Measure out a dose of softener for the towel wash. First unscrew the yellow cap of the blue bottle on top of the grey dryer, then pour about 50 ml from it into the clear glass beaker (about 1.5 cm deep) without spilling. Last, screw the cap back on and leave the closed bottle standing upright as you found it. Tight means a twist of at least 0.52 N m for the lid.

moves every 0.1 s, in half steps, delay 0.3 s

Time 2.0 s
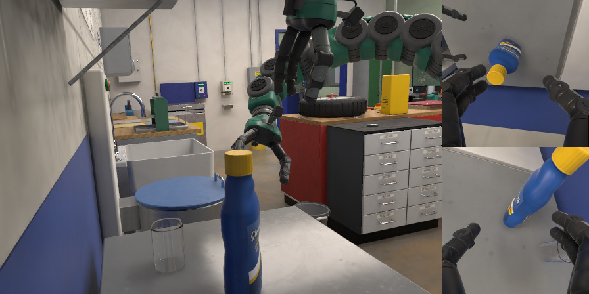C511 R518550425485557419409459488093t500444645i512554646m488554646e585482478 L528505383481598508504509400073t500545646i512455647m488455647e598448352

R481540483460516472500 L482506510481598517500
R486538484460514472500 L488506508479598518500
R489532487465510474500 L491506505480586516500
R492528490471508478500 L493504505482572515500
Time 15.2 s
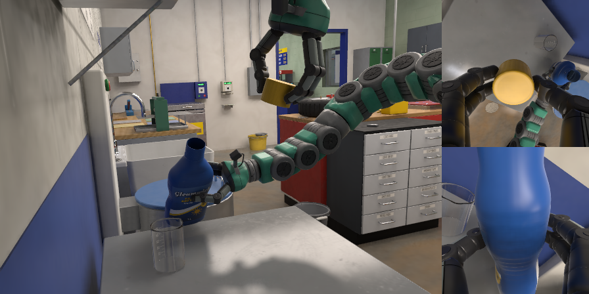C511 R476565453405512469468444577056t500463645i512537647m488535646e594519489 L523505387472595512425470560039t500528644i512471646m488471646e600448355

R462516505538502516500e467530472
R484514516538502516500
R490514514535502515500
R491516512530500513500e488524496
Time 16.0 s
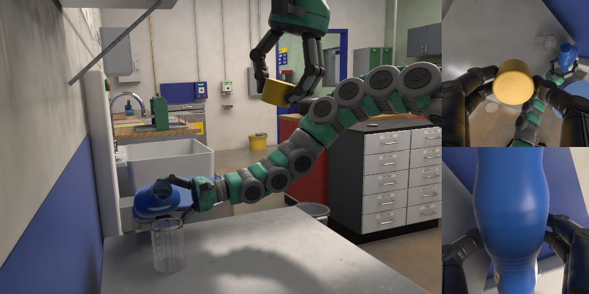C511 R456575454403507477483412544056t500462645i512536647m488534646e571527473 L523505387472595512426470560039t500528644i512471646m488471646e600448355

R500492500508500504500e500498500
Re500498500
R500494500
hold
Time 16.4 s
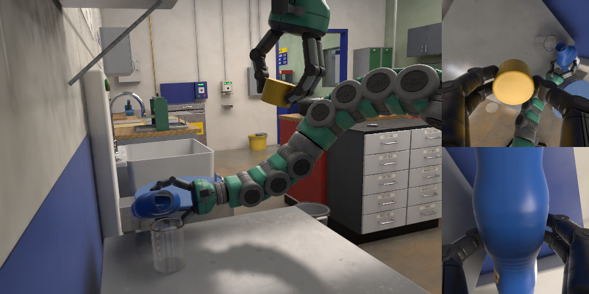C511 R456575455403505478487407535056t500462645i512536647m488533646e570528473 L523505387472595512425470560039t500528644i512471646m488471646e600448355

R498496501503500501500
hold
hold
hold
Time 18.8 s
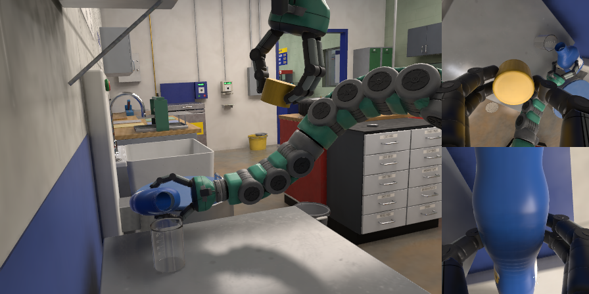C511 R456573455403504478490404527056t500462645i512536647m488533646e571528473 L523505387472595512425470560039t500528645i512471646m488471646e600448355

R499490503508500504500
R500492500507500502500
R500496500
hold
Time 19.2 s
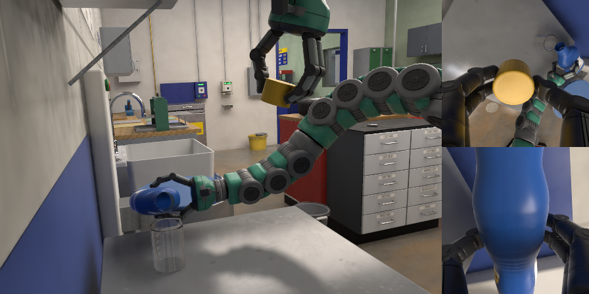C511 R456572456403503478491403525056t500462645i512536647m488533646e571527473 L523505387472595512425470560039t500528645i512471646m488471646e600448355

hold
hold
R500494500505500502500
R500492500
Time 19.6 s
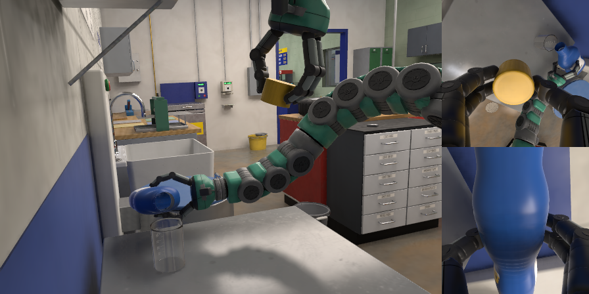C511 R456572456403504478491403524056t500462645i512536647m488533646e571527473 L523505387472595512425470560039t500528645i512471646m488471646e600448355

R500492500505500502500
hold
hold
hold
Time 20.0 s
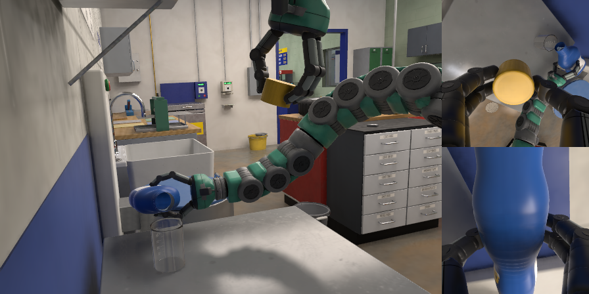C511 R456571456402503478492403522056t500462645i512536647m488533646e571527473 L523505387472595512425470560039t500528645i512471646m488471646e600448355

R500496500503500503500
R500492500506500504500
hold
hold
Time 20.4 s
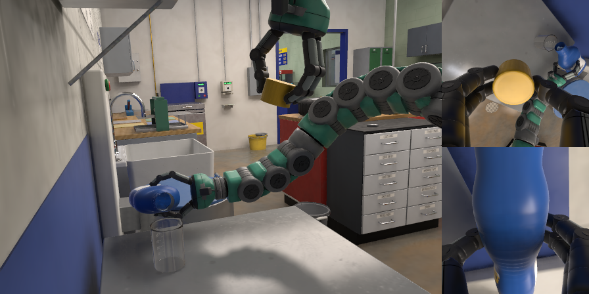C511 R456571456402503478492403521056t500462645i512536647m488533646e571527473 L523505387472595512425470560039t500528645i512471646m488471646e600448355

hold
hold
R500494500504500501500
R500492500507500502500
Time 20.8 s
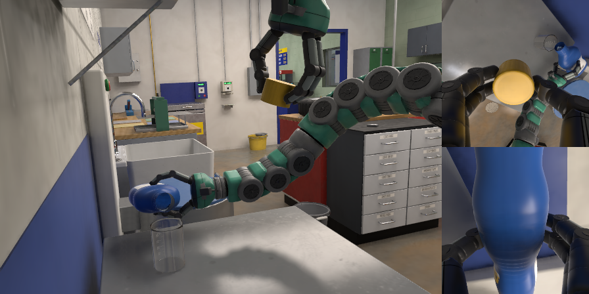C511 R456571456402502478493402520056t500462645i512536647m488533646e571527473 L523505387472595512425470560039t500528645i512471646m488471646e600448355

hold
hold
hold
R500494500505500502500
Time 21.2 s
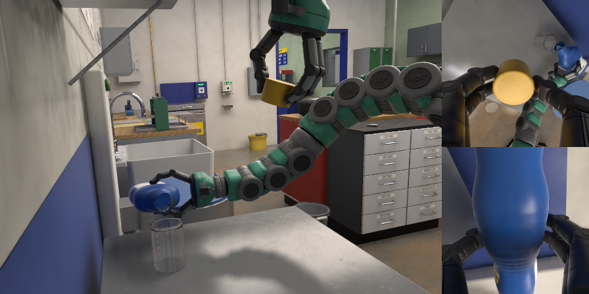C511 R456570456402503478493402517056t500462645i512536647m488533646e571527473 L523505387472595512425470560039t500528645i512471646m488471646e600448355

R500492500
R500494500505500502500
R500496500
hold
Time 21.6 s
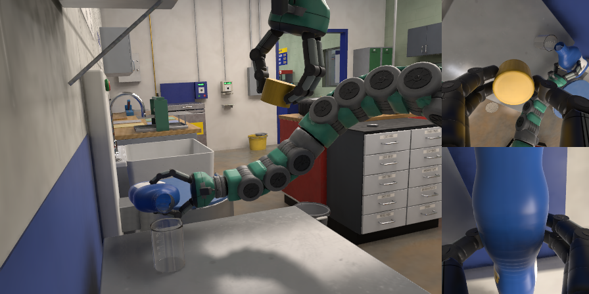C511 R456570456402502478494401516056t500462645i512536647m488533646e572526473 L523505387472595512425470560039t500528645i512471646m488471646e600448355

hold
hold
hold
hold
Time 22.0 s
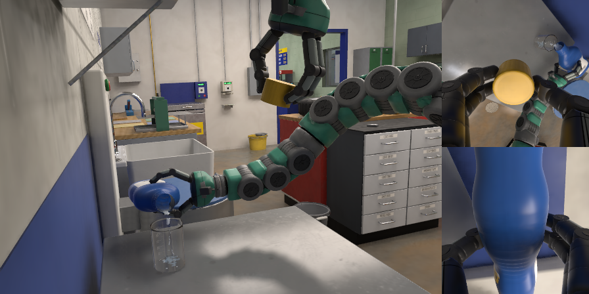C511 R456569456402502478494401515056t500462645i512536647m488533646e572526473 L523505387472595512425470560039t500528645i512471646m488471646e600448355

hold
hold
hold
hold
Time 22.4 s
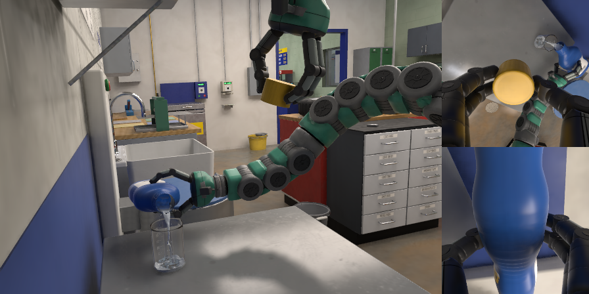C511 R456569456402502478494401515056t500462645i512536647m488533646e572526473 L523505387472595512425470560039t500528645i512471646m488471646e600448355

R500496500503500501500
R500494500
R500494500503500501500
hold
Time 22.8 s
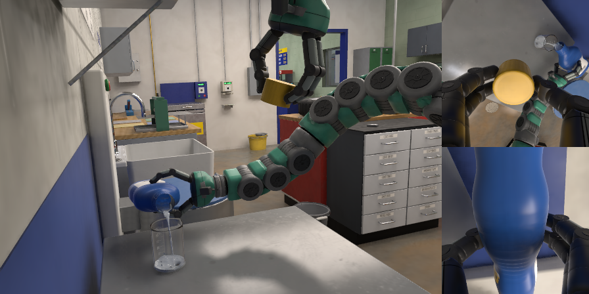C511 R456569456402502478494401515056t500462645i512536647m488533646e572526473 L523505387472595512425470560039t500528645i512471646m488471646e600448355

R500498500503500501500
hold
hold
hold
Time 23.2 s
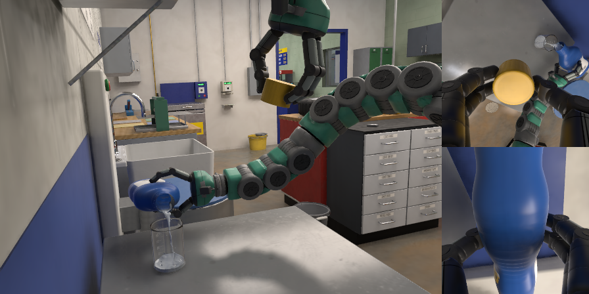C511 R456569456402502478495401514056t500462645i512536647m488533646e572526473 L523505387472595512425470560039t500528645i512471646m488471646e600448355

hold
hold
hold
hold
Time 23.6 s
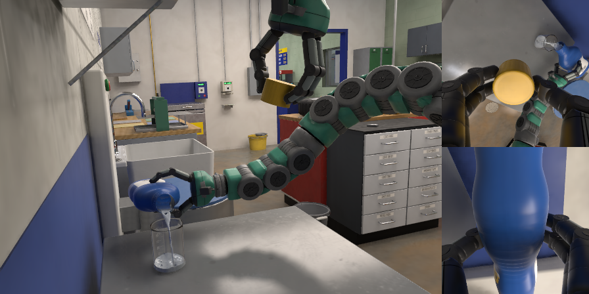C511 R456569456402502478495401514056t500462645i512536647m488533646e572526473 L523505387472595512425470560039t500528645i512471646m488471646e600448355

R500506500493500498500
R499516498483500495500
R502528495471500489500
R504530492463500485500
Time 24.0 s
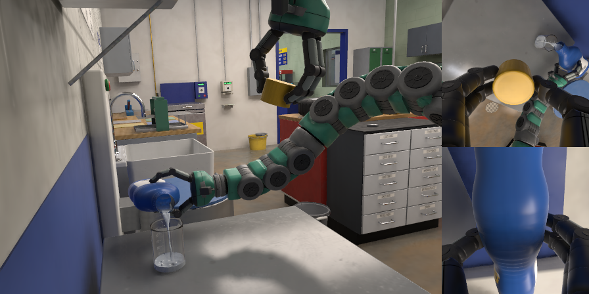C511 R456570456402502478494401516056t500462645i512536647m488533646e572527473 L523505387472595512425470560039t500528645i512471646m488471646e600448355

R504508488459500485500
R505480485459500487500
R508462480459500487500
R514464480460500484500
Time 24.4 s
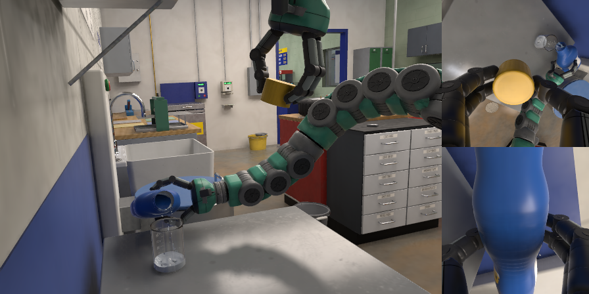C511 R456575454403506477485410540056t500462645i512536647m488533646e570528473 L523505387472595512425470560039t500528645i512471646m488471646e600448355

R536472489463500485500e528460520
R563474505466500487500
R589472517468496488500
R604470518469492490500
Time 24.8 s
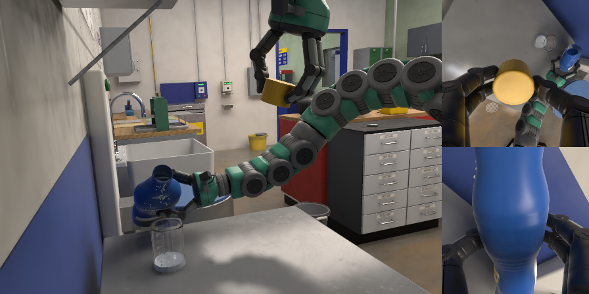C511 R459569451403509476477425562056t500462645i512536647m488533646e572522473 L523505387472595512425470560039t500528645i512471646m488471646e600448355

R605462509469484490500
R600460494469474490500e562446555
R586460480473466490500e530436532
R572462464476460492500e505438513
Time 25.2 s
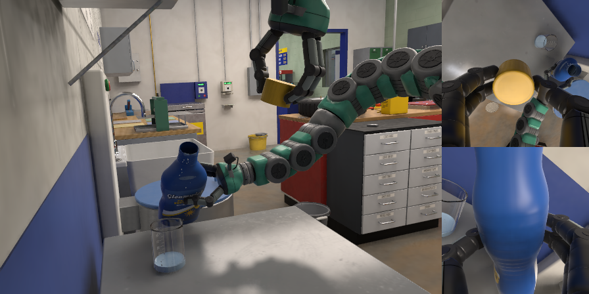C511 R477564453405511471470444578056t500462645i512536647m488533646e587516485 L523505387472595512425470560039t500528645i512471646m488471646e600448355

R553464452482456491500e481446494
R541464441487454494500e466454482
R530466434492454494500e453462470
R523468426494454494500e446470462
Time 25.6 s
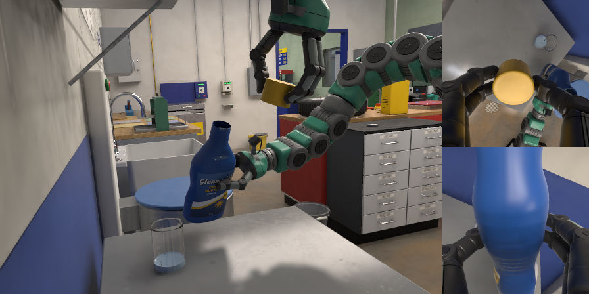C511 R494556447415509448449463577056t500462645i512536647m488533646e596505492 L523505387472595512425470560039t500528645i512471646m488471646e600448355

R517472417497452492500e440478456
R512476413502454495500e437484448
R507484406507456495500e434492440
R505492401509458497500e435498436
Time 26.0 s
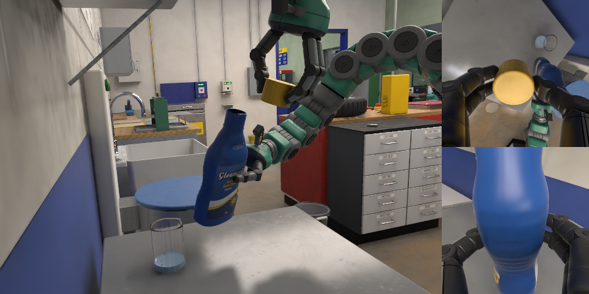C511 R501549430440511421422471555056t500462645i512536647m488533646e586495484 L523505387472595512425470560039t500528645i512471646m488471646e600448355

R507502404508464499500e441506436
R507512413510472503500e453510440
R513522428508480504500e467512450 L500504500
R515528442503488503500e479514459 L498508501
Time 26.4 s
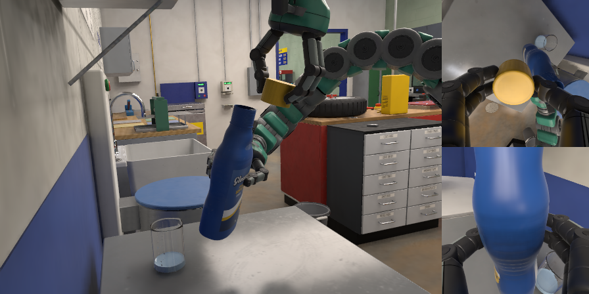C511 R503547412464517408409472530056t500462645i512536647m488533646e576493475 L523505387472595512425470560039t500528645i512471646m488471646e600448355

R516528460 L497514503
R513526472 L495520504
R511518483500500500500 L494518502
R507512491 L496512501
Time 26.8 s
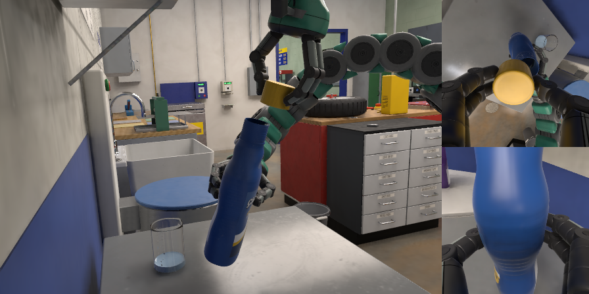C511 R505553398476520405406469517056t500462645i512536647m488533646e568495465 L523506388472595512425470560039t500528645i512471646m488471646e600448355

L498504501
hold
hold
L502496499
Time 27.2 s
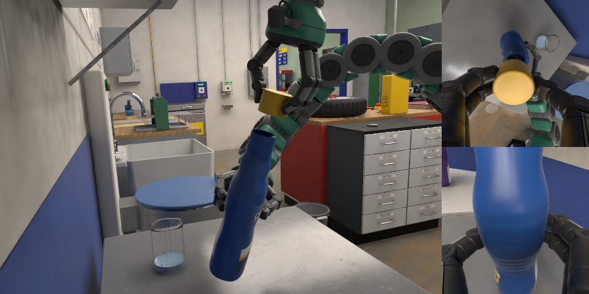C511 R507557395476520405406470517056t500462645i512536647m488533646e568497462 L522509388472595512425471560039t500528645i512471646m488471646e599449356

L504490499
L504484499
L506480498
R498490505 L506484498
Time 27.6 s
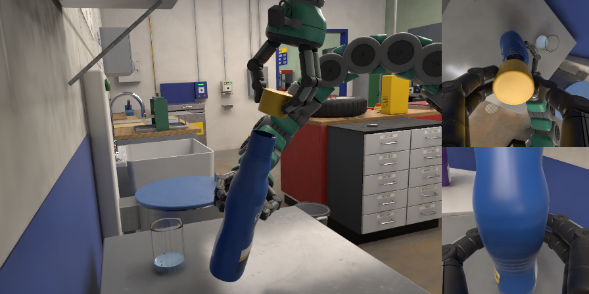C511 R507557395476520405406470517056t500462645i512536647m488533646e568497462 L522508388472595512425470560039t500528645i512471646m488471646e600449355

R493482511 L504490499
R486468526 L502496499
R483460542498504501500
R484460569494514500500
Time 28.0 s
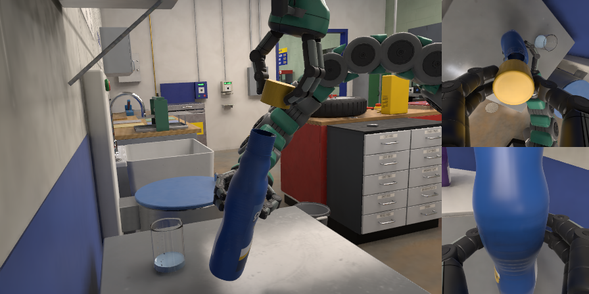C511 R507555396476520405406470517056t500462645i512536647m488533646e568496462 L523505388472595512426470560039t500528645i512471646m488471646e600448355

R486466588491524499500
R490478599489532500500
R495492599488538502500e557502565
R494504598491542505500e559508560
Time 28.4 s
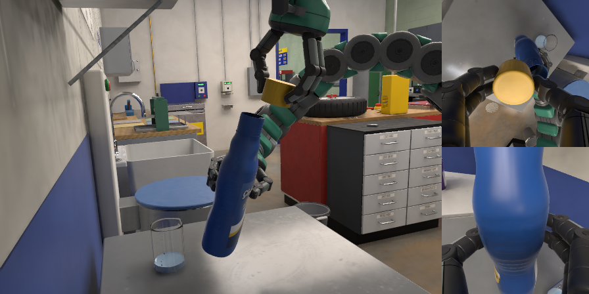C511 R503549406470518406407470524056t500462645i512536647m488533646e570494468 L523505388472595512425470560039t500528645i512471646m488471646e600448355

R493512589494542506500e557512554
R490518580498542507500e555518546
R486522575503542508500e551524541
R480526569506542506500e545526533
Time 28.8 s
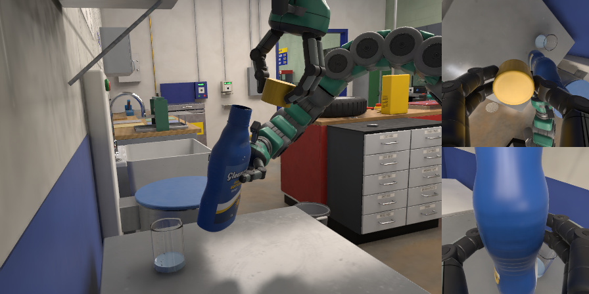C511 R501548426445511417418472550056t500462645i512536647m488533646e581494481 L523505388472595512425470560039t500528645i512471646m488471646e600448355

R473526562511542507500e539532526
R464528555515540507500e529540517
R453530548518538509500e515546507
R437532537524536508500
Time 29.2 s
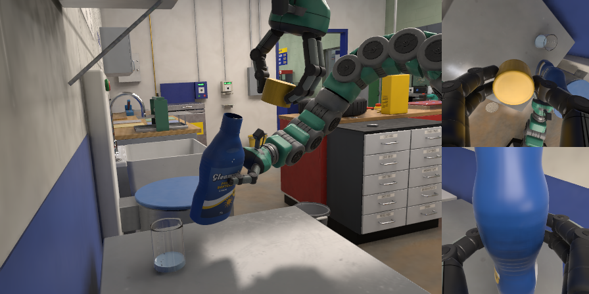C511 R497554442422508437439467572056t500462645i512536647m488533646e592499490 L523505388472595512425470560039t500528645i512471646m488471646e600448355

R424534525529532509500
R410532509531526510500
R401530497534518511500
R394524482534512513500
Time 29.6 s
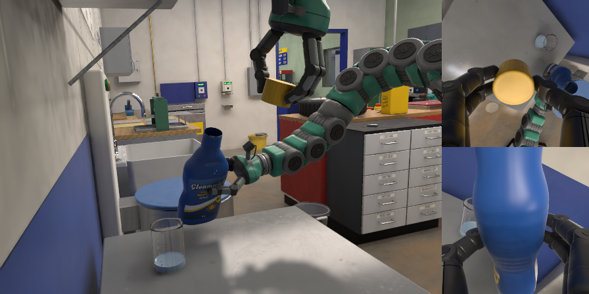C511 R486561452409511461461454579056t500462645i512536647m488533646e595509492 L523505388472595512425470560039t500528645i512471646m488471646e600448355

R397518479533506514500
R426514488535504515500
R459518504538502516500
R481518517540502518500e480530490 L500498500
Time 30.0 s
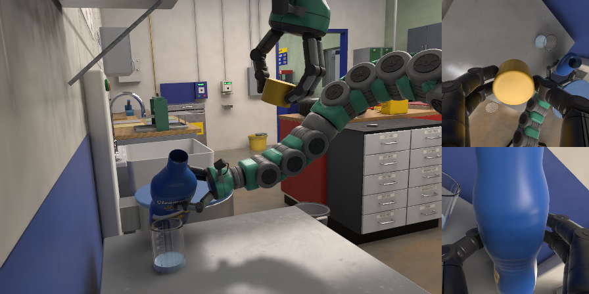C511 R465568451404511473473435571056t500462645i512536647m488533646e581518481 L523505388472595512426470560039t500528645i512471646m488471646e600448355

R487520517542502517500e485530495
R491518516540502516500e490528495
R494510513535500515500
R496492508530500513500
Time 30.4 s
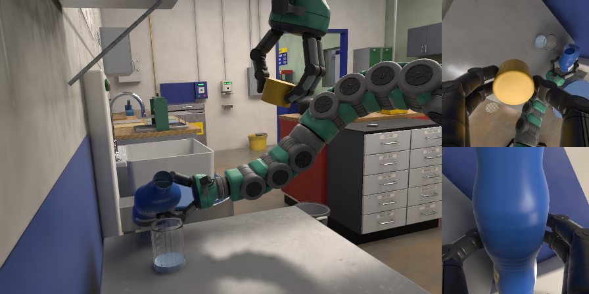C511 R457573453403508476481417552056t500462645i512536647m488533646e572524474 L523505388472595512426470560039t500528645i512471646m488471646e600448355

R498478505527500510500 L500500500
R497476503522500509500
R499480503517500507500
R500488500510500505500
